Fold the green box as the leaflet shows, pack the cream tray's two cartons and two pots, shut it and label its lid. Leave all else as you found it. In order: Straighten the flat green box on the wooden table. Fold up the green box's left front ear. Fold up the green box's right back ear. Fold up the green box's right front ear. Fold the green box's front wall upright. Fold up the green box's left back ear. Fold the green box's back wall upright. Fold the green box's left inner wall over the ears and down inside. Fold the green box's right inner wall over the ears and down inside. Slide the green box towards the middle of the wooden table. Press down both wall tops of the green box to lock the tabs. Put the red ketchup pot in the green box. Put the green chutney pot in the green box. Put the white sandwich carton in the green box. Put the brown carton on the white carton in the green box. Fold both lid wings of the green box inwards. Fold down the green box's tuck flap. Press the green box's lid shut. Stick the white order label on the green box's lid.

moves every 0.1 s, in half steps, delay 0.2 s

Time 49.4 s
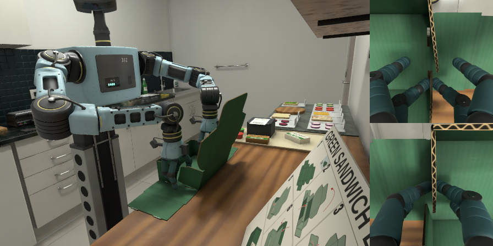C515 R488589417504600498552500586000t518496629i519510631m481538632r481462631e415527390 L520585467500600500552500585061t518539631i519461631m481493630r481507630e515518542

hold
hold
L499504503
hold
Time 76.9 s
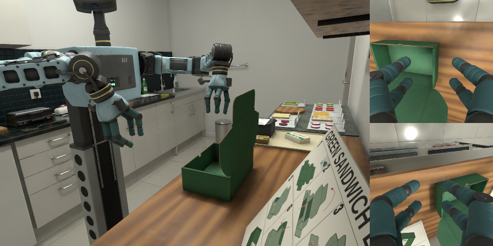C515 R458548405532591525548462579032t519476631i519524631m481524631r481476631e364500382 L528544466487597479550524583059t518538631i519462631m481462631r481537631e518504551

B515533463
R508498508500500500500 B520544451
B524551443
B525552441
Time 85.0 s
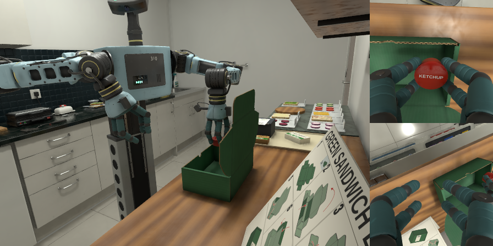C515 R462548412538591516567461563032t519476631i519524631m481524631r481476631e366500415 L525568445500600501550499587027t519521630i519478631m481477631r481522631e550513517

Lt500495499i501508498m501508498r501491497
hold
hold
Li501509498m501508498r501491498
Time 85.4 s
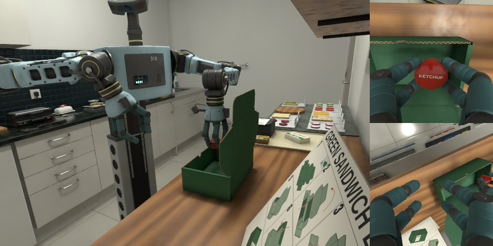C515 R462548412538591516567461563032t519476631i519524631m481524631r481476631e366500415 L524568442500600500551500586028t519521631i519477631m481477631r481522631e549513515

L502500504
hold
hold
hold
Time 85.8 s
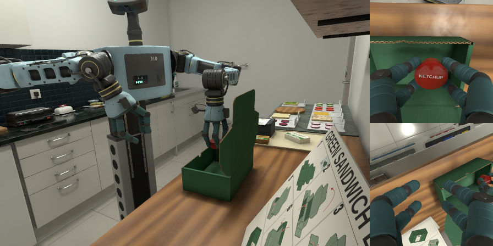C515 R462548412538591516567461563032t519476631i519524631m481524631r481476631e365500415 L524568442500600500551500586028t519521631i519477631m481477631r481522631e549513515

hold
L497532497
L493566494500502500500
L493594494
L497598499i501510497m501510497r501490497
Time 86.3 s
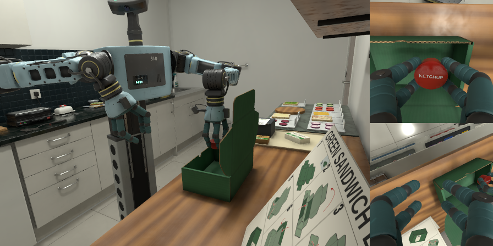C515 R462548412538591516567461563032t519476631i519524631m481524631r481476631e365500415 L524569442500600500551500586028t519521631i519477631m481477631r481522631e549514515

L498588501t499493498i501512497m501511497r501488496
L500572504i501513496m501512496r501487496
L500546504i501513496m501512496r501487496
Li501513496m501512496r501487496
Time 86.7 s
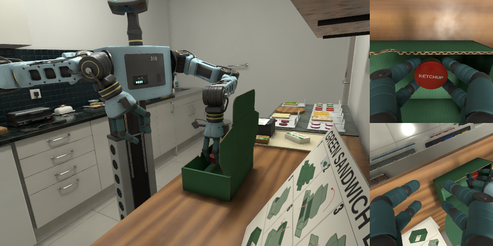C515 R462548412538591516567461563032t519476631i519524631m481524631r481476631e365500415 L523583441500600501552499586028t519521631i519477631m481477631r481522631e546520514

Lt500494498i501510497m501510497r501489497
Lt500495499i501508498m501508498r501492498
Li501508498m501508498r501492498
Li501508498m501508498r501491498
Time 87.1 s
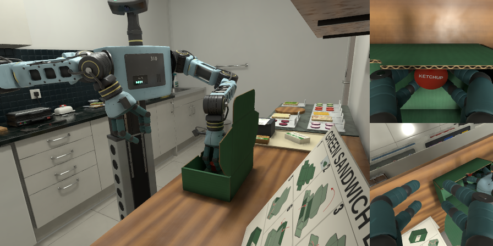C515 R462548412538591516567461563032t519476631i519524631m481524631r481476631e365500415 L523589441500600500552500586027t518521631i519478631m481477631r481522631e545523514

Lt500496499i501506498m501506498r501493498
L499496503t500499500i500502500m500502500r500498500
L499492503t500501500i500499500m500499500r500501500
L499482503t500503500i500497500m500497500r500503500
L501470502t500505500i500495500m500495500r500505500
L501446502t500516500i500484500m500484500r500516500
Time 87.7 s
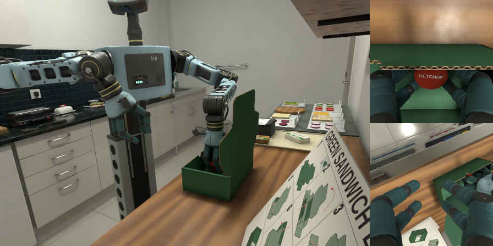C515 R462548412538591516567461563032t519476631i519524631m481524631r481476631e365500415 L523589441500600500552500586030t519522631i519476631m481476631r481523631e545523514

L501422502t500514500i500487500m500486500r500514500e514464498
L501404502m500491500r500510500
L503402512t500503500r500503500
L519424548i500499500
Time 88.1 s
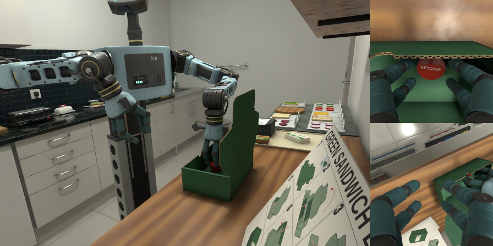C515 R462548412538591516567461563032t519476631i519524631m481524631r481476631e365500415 L523582441500600500552500586054t519535631i519465631m481464631r481535631e546520514

L538454590
L554480627
L561494644
L562502650e545490646
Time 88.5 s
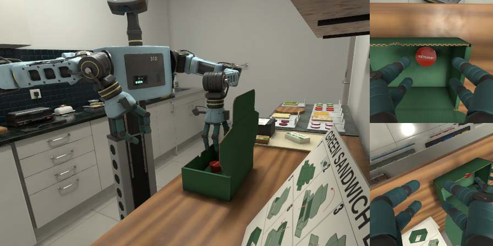C515 R462548412538591516567461563032t519476631i519524631m481524631r481476631e365500415 L525570446500600500552500586060t519538631i519462631m481462631r481538631e551515519

L560508651e534482651
L560512651
L561514652
L562516652
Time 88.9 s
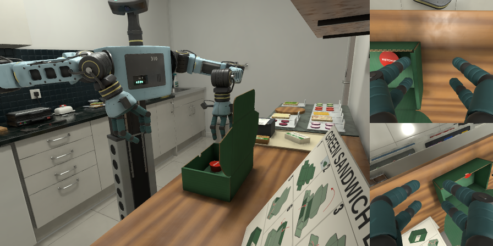C515 R462548412538591516567461563032t519476631i519524631m481524631r481476631e365500415 L534569468500600499552501586060t519538631i519462631m481462631r481538631e559513541

L562516652
L562518652
L562518650
L562520650
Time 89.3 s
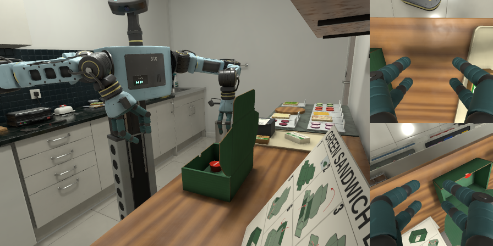C515 R462548412538591516567461563032t519476631i519524631m481524631r481476631e365500415 L544571491500600499552501586060t519538631i519462631m481462631r481538631e558509566

L561520648
L563518647
L563516647
L565516646
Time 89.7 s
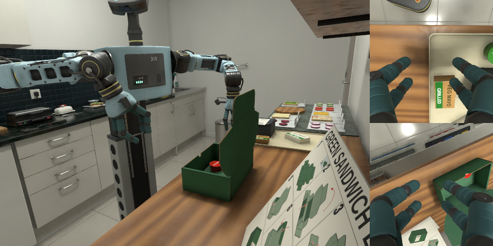C515 R462548412538591516567461563032t519476631i519524631m481524631r481476631e366500415 L553574511500600499552501586060t519538631i519462631m481462631r481538631e550501589

L563514638e432450563
L547510602e449470544
L526504559e471486524
hold
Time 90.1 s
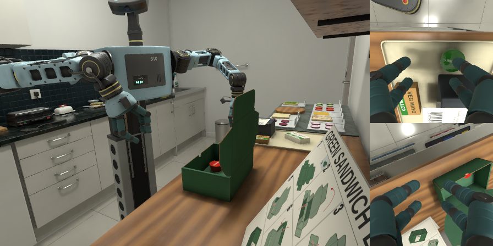C515 R462548412538591516567461563032t519476631i519524631m481524631r481476631e366500415 L562577534500600500552501586060t519538631i519462631m481462631r481538631e538491602

hold
hold
hold
hold
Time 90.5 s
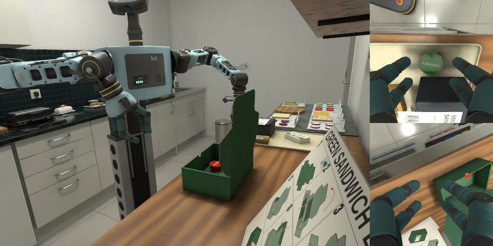C515 R462548412538591516567461563032t519476631i519524631m481524631r481476631e366501415 L567578544500600500552500586060t519538631i519462631m481462631r481538631e534490605

hold
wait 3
L501508497t500495500i500505500m500505500r500495500
L505518496
L507534495t500495500i500505500m500505500r500495500
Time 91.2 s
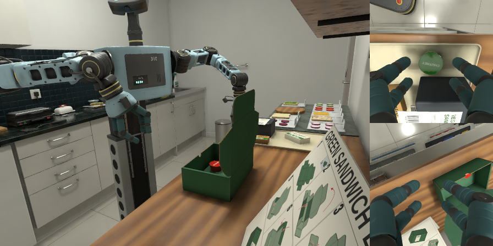C515 R462548412538591516567461563032t519476631i519524631m481524631r481476631e366501415 L567578544500600500552500586060t519538631i519462631m481462631r481538631e535490605

L503546497t500495500i500505500m500505500r500495500
L500552500t500495500i500505500m500505500r500495500
L498550501t500495500i500505500m500505500r500495500
L498534501t500495500i500505500m500505500r500495500
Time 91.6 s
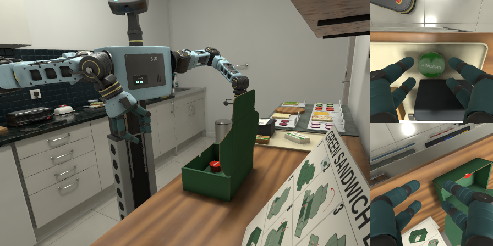C515 R462548412538591516567461563032t519476631i519524631m481524631r481476631e366501415 L568583543500600500552500586048t519532631i519468631m481468631r481532631e537491603

Lt500495500i500505500m500505500r500494500
Lt500495500i500505500m500505500r500494500
L498502501t500495500i500506500m500505500r500494500
Lt500495500i500506500m500505500r500494500
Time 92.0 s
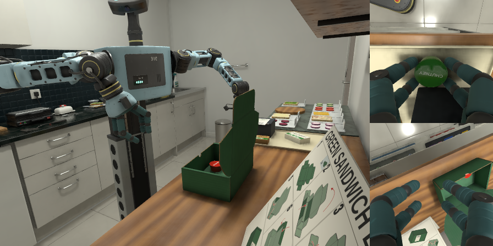C515 R462548412538591516567461563032t519476631i519524631m481524631r481476631e366500415 L568589543500600500552500586036t519526631i519473631m481473631r481526631e539493601

Lt500499500i500501500m500505500r500494500
Lt500497499i500505499m500505499r500495499
L498496501t500494498i500510497m500509497r500490497
L498478501i500511497m500509497
L495460493m500509497
L473454459
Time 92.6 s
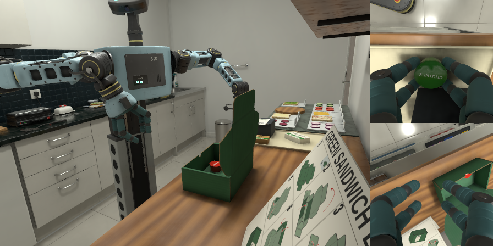C515 R462548412538591516567461563032t519476631i519524631m481524631r481476631e366501415 L568589543500600500552500586029t519522631i519476631m481477631r481522632e539493601

L450460417
L436468380r500491497
L436470360
L441470351
